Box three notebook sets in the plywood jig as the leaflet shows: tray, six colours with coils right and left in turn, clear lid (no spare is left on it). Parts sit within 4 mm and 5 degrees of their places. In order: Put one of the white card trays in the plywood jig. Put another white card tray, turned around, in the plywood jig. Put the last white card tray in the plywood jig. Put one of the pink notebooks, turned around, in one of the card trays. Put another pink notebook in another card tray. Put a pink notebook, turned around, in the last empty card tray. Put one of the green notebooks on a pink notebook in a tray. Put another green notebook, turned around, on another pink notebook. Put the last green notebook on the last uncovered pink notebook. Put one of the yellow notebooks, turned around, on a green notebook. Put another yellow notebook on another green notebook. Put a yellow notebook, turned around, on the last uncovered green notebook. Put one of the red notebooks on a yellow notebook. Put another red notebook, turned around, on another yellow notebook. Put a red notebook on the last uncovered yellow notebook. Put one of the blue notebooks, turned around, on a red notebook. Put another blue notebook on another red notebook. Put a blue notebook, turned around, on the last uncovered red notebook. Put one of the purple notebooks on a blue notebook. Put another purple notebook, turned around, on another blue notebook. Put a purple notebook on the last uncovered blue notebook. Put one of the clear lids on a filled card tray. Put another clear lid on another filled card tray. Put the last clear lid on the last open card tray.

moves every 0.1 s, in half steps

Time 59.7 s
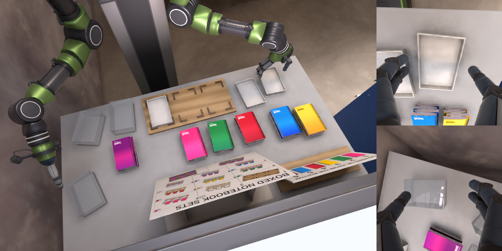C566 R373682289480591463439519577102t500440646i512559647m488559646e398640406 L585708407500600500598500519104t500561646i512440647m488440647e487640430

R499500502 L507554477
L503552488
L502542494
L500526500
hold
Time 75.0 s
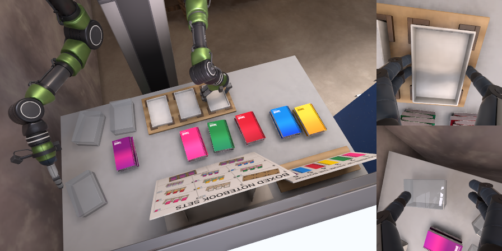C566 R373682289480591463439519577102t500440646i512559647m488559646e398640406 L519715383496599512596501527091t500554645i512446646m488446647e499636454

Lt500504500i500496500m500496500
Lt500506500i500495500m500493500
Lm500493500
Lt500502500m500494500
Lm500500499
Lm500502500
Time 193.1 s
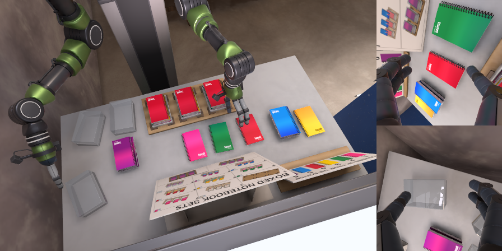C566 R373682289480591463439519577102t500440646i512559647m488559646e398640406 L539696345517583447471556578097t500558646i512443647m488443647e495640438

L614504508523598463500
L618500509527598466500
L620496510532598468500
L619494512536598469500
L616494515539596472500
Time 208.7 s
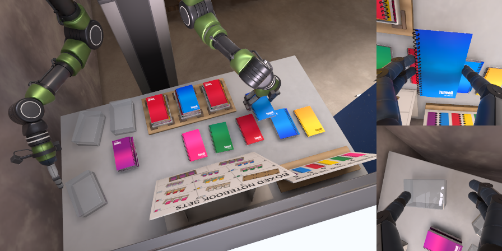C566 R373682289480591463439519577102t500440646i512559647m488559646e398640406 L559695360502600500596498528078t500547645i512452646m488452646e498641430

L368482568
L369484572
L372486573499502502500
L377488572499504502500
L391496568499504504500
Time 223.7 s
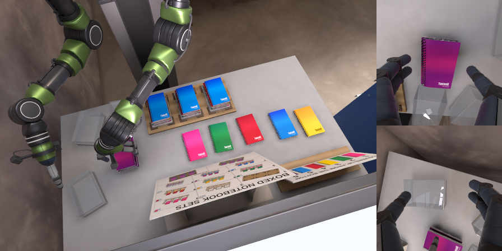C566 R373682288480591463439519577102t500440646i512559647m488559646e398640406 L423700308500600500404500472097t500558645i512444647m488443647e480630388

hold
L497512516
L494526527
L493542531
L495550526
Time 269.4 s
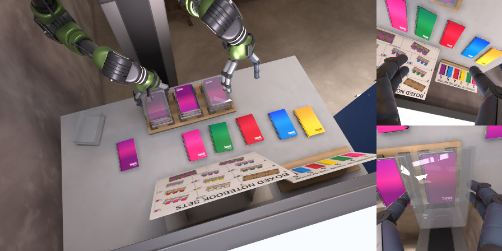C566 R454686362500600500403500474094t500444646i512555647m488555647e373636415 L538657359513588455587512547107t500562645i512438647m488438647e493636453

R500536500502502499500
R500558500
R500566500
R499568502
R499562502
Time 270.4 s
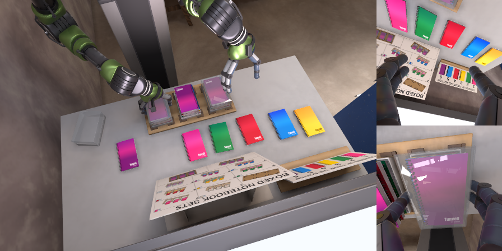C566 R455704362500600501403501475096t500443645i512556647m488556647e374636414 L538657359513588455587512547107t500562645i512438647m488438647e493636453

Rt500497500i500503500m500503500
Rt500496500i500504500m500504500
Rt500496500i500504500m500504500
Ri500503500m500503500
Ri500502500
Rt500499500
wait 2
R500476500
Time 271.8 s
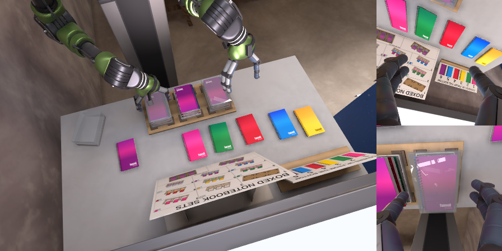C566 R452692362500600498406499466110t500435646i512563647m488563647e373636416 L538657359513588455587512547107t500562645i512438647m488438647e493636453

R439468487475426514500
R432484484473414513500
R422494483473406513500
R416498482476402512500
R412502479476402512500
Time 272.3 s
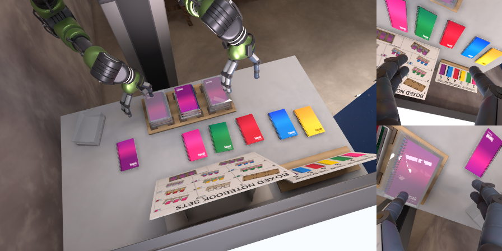C566 R438688358499597478441481422111t500435646i512563647m488563647e372634421 L538657359513588455587512547107t500562645i512438647m488438647e493636453

R411504478478406512500
R411506478477410514500
R413508477478412517500
R417508476478414517500
R419508477482414520500
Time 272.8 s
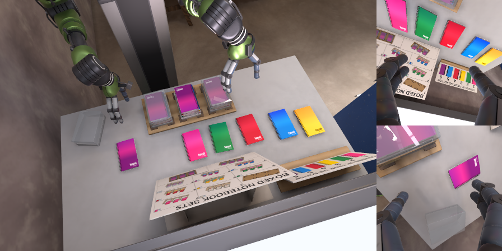C566 R421689352510593465501465407111t500435646i512563647m488563647e376631432 L538657359513588455587512547107t500562645i512438647m488438647e493636453

R421510477488414521500
R421512477493412525500
R422514473502410530500
R424516469509410532500
R422516467520412531500
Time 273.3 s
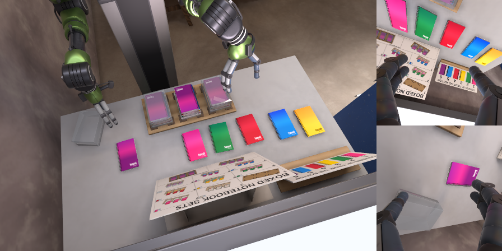C566 R406691347517594470560466428111t500435646i512563647m488563647e384632434 L538657359513588455587512547107t500562645i512438647m488438647e493636453

R420516468529414529500
R416512475538416528500
R413508485543418523500
R409506498547424518500
R412506510548432514500
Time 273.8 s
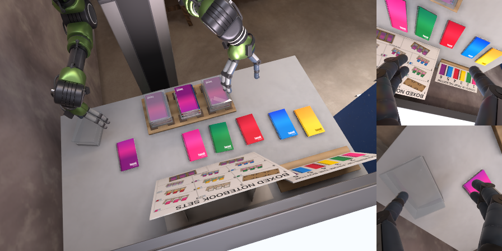C566 R391694344511599499593489465111t500435646i512563647m488563647e392637423 L538657359513588455587512547107t500562645i512438647m488438647e493636453

R425516516541446510500
R444524515531460507500
R466522509
hold
hold
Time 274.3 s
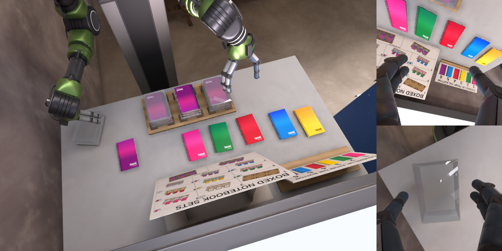C566 R378697347502597525600499495111t500435646i512563647m488563647e395638418 L538657359513588455587512547107t500562645i512438647m488438647e493636453

hold
hold
R497516495
R496534493
R495548490499500502500
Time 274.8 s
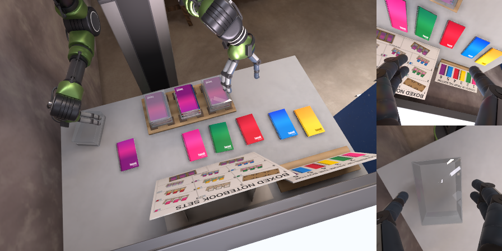C566 R378700346501597525600500495111t500435646i512563647m488563647e395638417 L538657359513588455587512547107t500562645i512438647m488438647e493636453

R496554493
R497548495
R498540499
R499524502
hold
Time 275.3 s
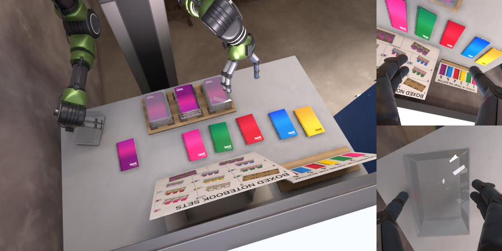C566 R377709345501597525600501495111t500435646i512563647m488563647e395639415 L538657359513588455587512547107t500562645i512438647m488438647e493636453

hold
Rt500504500i500496500m500497500
R500500500t500512500i500489500m500489500
Rt500512500i500489500m500489500
Rt500504500i500500499m500499500
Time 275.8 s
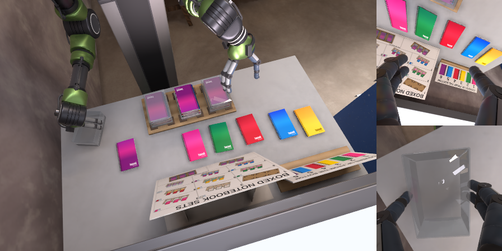C566 R377709345501597525600501495096t500443645i512557646m488556647e395639415 L538657359513588455587512547107t500562645i512438647m488438647e493636453

Rt500503501i500499501m500499501
Rt500507501i500494501m500495501
Rt500510501i500490501m500490501
hold
Rt500511500i500490500m500490500
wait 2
Ri500491501
hold
R499486502
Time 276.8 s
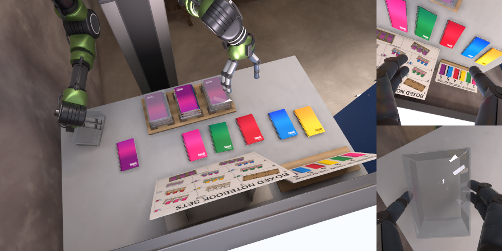C566 R377709345501597525600501495094t500444645i512556647m488556647e395639415 L538657359513588455587512547107t500562645i512438647m488438647e493636453

R500462500
R508442502496504499500
R524432503490512499500
R545440509477528500500
R568456516465544498500
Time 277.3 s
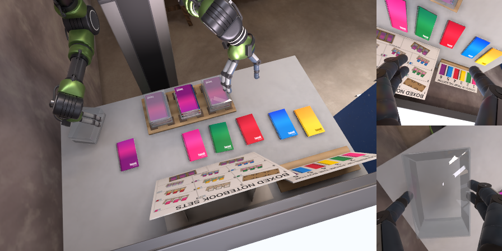C566 R382698345503599517599500486094t500444645i512556647m488556647e394638418 L538657359513588455587512547107t500562645i512438647m488438647e493636453

R581474528457558496500
R587482538453568490500
R584482547454574485500
R581476557459580476500
R578466560467584470500
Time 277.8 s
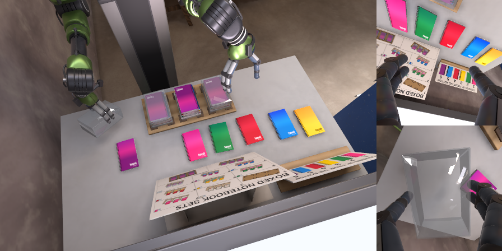C566 R399694353511598482581481444094t500444645i512556647m488556647e384632434 L538657359513588455587512547107t500562645i512438647m488438647e493636453

R579456558475586466500
R581448553483588464500
R583444543492586464500
R586446533501584467500
R590448528510580472500
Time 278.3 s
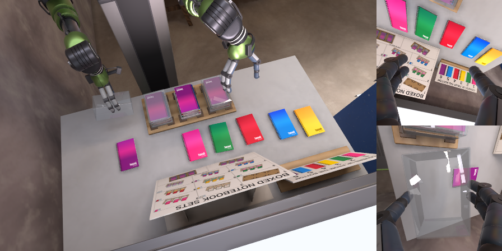C566 R416683361515592464529461413094t500444645i512556647m488556647e369625440 L537657359513588455587512547107t500562645i512438647m488438647e493636453

R595454525516578475500
R601460525520574481500
R609470526523572484500
R622478525525572486500
R633486524524574488500
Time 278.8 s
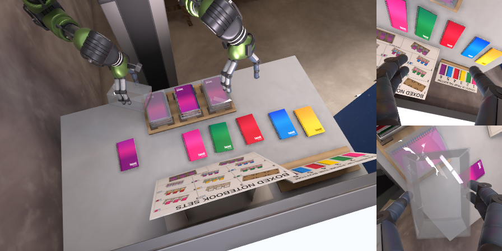C566 R434677366509595469482471406094t500444645i512556647m488556647e363631424 L537657359513588455587512547107t500562645i512438647m488438647e493636453

R641494524522576488500
R646500522518580487500
R646504520513584485500
R647506516509588482500
R648508514506592479500
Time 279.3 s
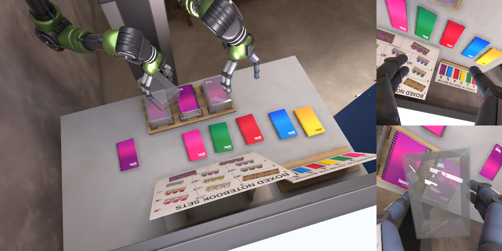C566 R465677370500597477427484433094t500444645i512556647m488556647e373638405 L538657359513588455587512547107t500562645i512438647m488438647e493636453

R640514512503586474500
R626522510501576469500
R598534506500558471500
R565544504498538479500
R537544502498520485500
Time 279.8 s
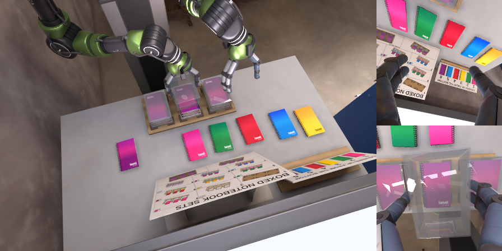C566 R486683371505597477404498472094t500444645i512556647m488556647e382640398 L538657359513588455587512547107t500562645i512438647m488438647e493636453

hold
R506514500
hold
hold
R500500500500500500500
R499502502
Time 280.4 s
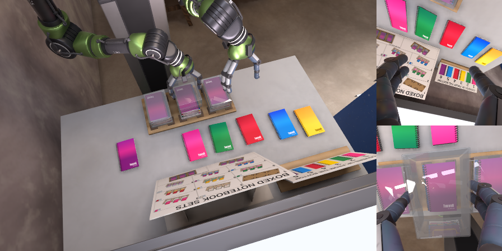C566 R487686371507597476404501474094t500444645i512556647m488556647e382640398 L538657359513588455587512547107t500562645i512438647m488438647e493636453

R500518500
R500536500
R501556498500502500500
R498568499
R498570499
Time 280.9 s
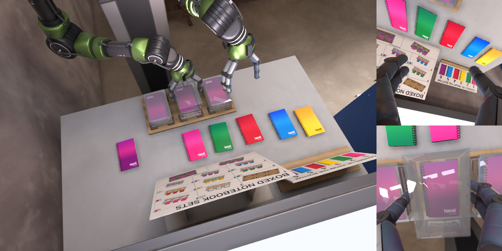C566 R488692371507597476403500474094t500444645i512556647m488556647e383640398 L538657359513588455587512547107t500562645i512438647m488438647e493636453

R498564501
R499552502
R499538502t500509501i500493501m500493501
R499524502t500503500i500498500m500498500
Rt500499500i500501500m500501500
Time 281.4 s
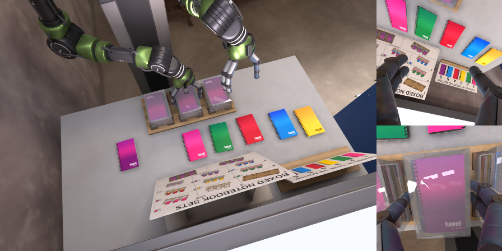C566 R487704371507597476403500474095t500444645i512556647m488556647e383640398 L538657359513588455587512547107t500562645i512438647m488438647e493636453

Rt500498500i500502500m500502500
Rt500496500i500503500m500503500
Rt500496500i500504500m500504500
R498500499t500494500i500504500m500504500
Rt500496500
Ri500501500m500501500
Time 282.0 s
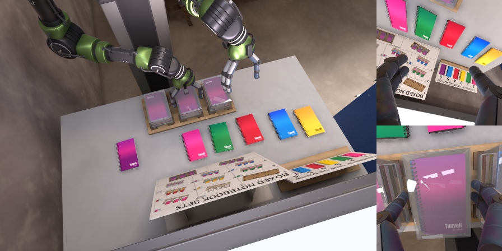C566 R487705371507597476403500474108t500437645i512562647m488562647e383640398 L538657359513588455587512547107t500562645i512438647m488438647e493636453

hold
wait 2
R499474502
R498448501
R494422505502502501500
R485412508508502502500
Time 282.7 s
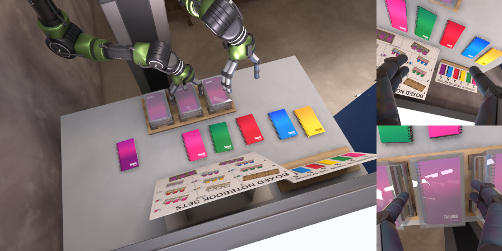C566 R487697371507597477403501475108t500437645i512562647m488562647e382640398 L538657359513588455587512547107t500562645i512438647m488438647e493636453

R462410516513504504500
R439410522517506505500
R420412525510504503500
R416414523500500500500
R422424517488496499500
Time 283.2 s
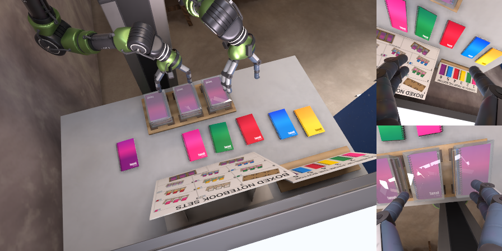C566 R474679375505598482403501477108t500437645i512562647m488562647e373638401 L538657359513588455587512547107t500562645i512438647m488438647e493636453

R438438511484494497500
R461460505
R480478503492498500500
R494492500
hold
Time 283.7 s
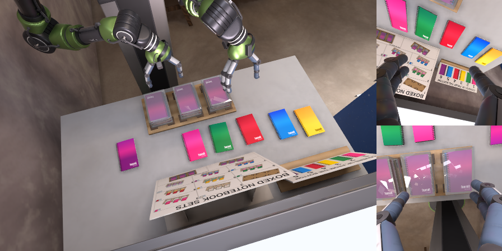C566 R468672376507597476403500475108t500437645i512562647m488562647e364635402 L538657359513588455587512547107t500562645i512438647m488438647e493636453

R500500500500500500500
hold
hold
hold
hold
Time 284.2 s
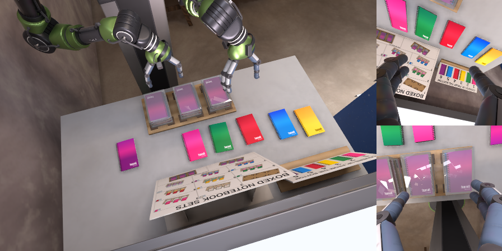C566 R468672376507597476403500475108t500437645i512562647m488562647e364635402 L538657359513588455587512547107t500562645i512438647m488438647e493636453

hold
hold
hold
hold
hold
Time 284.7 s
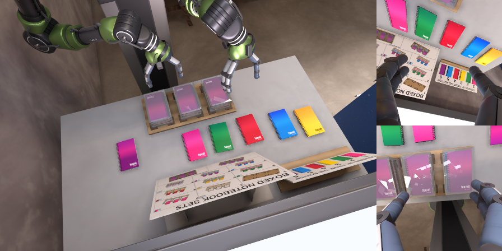C566 R468672376507597476403500475108t500437645i512562647m488562647e364635402 L538657359513588455587512547107t500562645i512438647m488438647e493636453

done
